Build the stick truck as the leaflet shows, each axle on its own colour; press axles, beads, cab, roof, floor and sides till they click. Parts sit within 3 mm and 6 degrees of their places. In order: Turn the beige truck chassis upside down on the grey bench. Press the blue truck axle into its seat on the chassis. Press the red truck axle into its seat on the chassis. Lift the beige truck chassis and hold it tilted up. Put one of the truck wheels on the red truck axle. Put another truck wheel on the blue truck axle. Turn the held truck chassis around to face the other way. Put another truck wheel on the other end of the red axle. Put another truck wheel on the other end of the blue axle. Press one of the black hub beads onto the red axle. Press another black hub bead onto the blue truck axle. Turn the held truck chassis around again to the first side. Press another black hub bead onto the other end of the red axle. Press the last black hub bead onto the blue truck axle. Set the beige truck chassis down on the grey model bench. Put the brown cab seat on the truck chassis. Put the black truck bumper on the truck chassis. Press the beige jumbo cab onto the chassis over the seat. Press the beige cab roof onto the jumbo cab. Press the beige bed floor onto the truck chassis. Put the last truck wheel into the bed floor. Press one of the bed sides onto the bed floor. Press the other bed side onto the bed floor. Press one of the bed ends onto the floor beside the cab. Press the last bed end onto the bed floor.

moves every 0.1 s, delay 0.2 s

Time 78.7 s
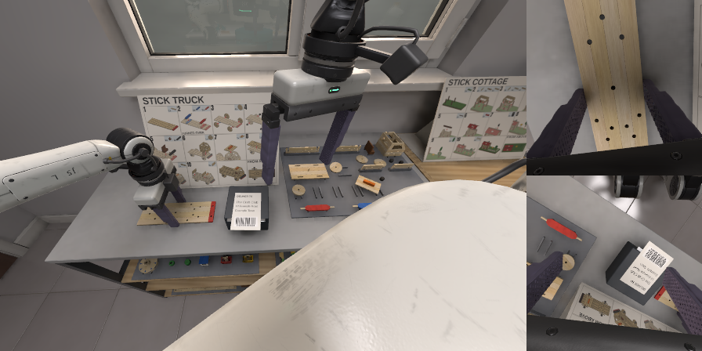C549 R516564310492599493410490457128e595485301 L432623317499600500494500600072e403535252 E467549

R499495508488517511500e521520495
R498495509486517512500e521523496
R497495509485518513500e521526497
R495495510484518514500e519528498
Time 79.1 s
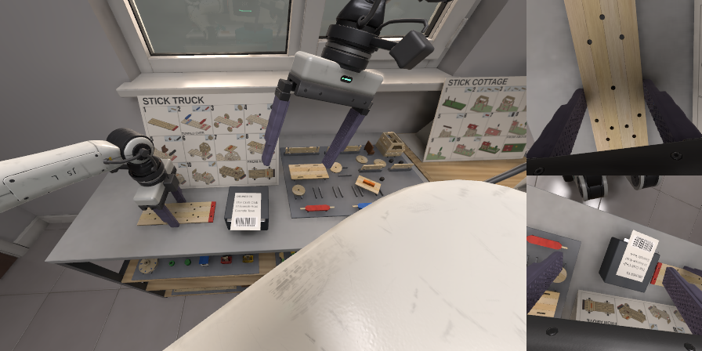C549 R516562313474595482406471483128e604493299 L432623317499600500494500600072e403535252 E467549

R494496510482517515500e517531499
R492497510480516515500
R490497511480515514500
R488498511479513514500e507535506
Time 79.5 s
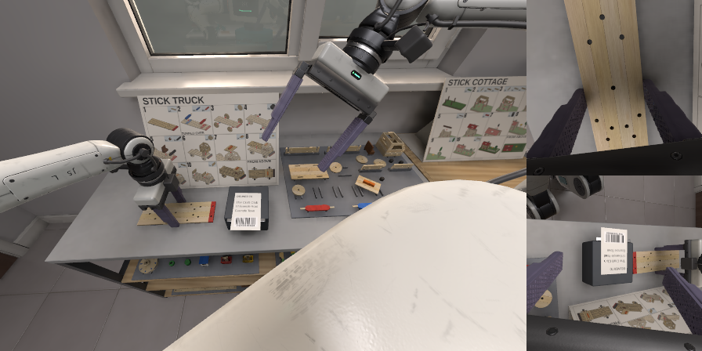C549 R514560317448580469415451518128e613506298 L432623317499600500494500600072e403535252 E467549

R486500510478511514500e504538509
R483502509478510512500e500537511
R481503507478508511500e497535513
R479504506478506510500
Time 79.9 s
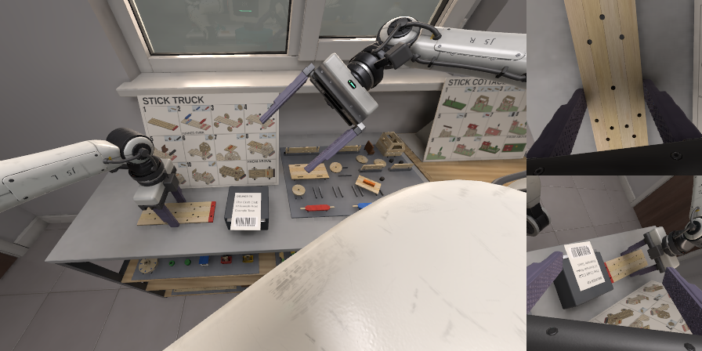C549 R509559322426554460433446551128e617522301 L432623317499600500494500600072e403535252 E467549

R477505505479504508500
R476507503480503506500e487528516
R475507501481502505500e485521516
R475508500483500503500e482518517
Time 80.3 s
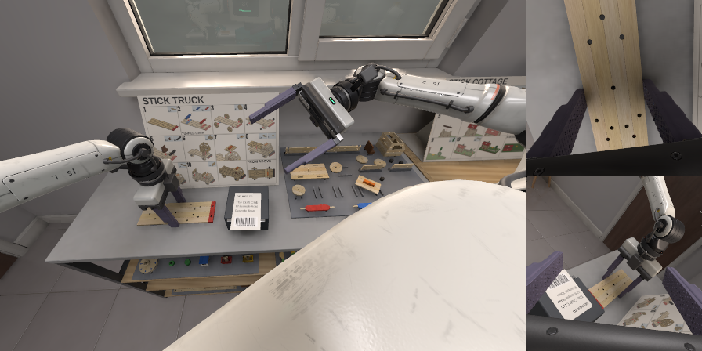C549 R500560325416527453446459574128e614538307 L432623317499600500494500600072e403535252 E467549

R475509498484499502500e482515516
R476509497486499501500e482512515
R478509496488499499500e484508513
R480509496490499498500e484506512
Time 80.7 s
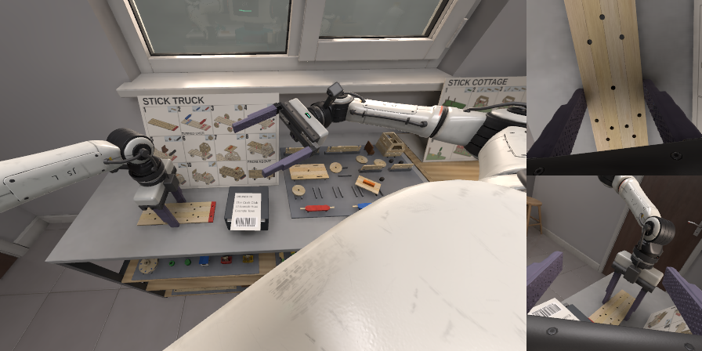C549 R489564324415509449448478583128e606546314 L432623317499600500494500600072e403535252 E467549

R483508496491499498500e486505510
R485507496493499498500e488504508
R488506496495499499500e490502507
R491505497496499499500e491501506
